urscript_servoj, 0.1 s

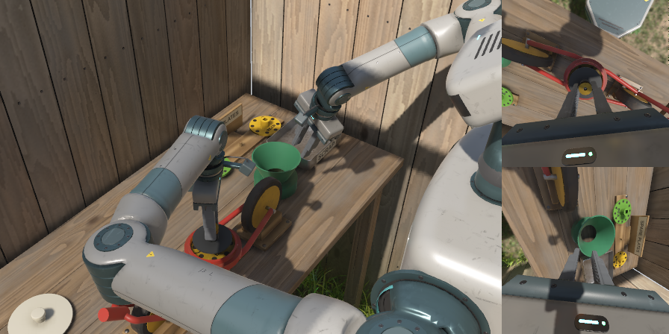R joints 94 74 -115 121 -125 65 -9, 545 -468 166, 36 -15 -92, 85 -36 39, 30. L joints 78 2 -89 83 -103 89 -71, 581 -109 163, 0 0 -100, -47 88 0, 30. Torso joints 833. Base. Camera 44 583 1087, 40 -64 -65, -85 -53 0
servoj([1.6340, 1.2935, -2.0131, 2.1182, -2.1821, 1.1417, -0.1578]) # right
rq_move(195) # right
servoj([1.3543, 0.0313, -1.5506, 1.4401, -1.7937, 1.5520, -1.2459]) # left
rq_move(195) # left
set_torso([0.833])
set_base([0.000, 0.000, 0.0000])

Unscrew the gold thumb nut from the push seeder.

servoj([1.6382, 1.2953, -2.0073, 2.1215, -2.1718, 1.1450, -0.1422]) # right
servoj([1.3500, 0.0310, -1.5449, 1.4418, -1.7984, 1.5590, -1.1456]) # left
rq_move(215) # left
set_base([0.000, 0.000, 0.0004])
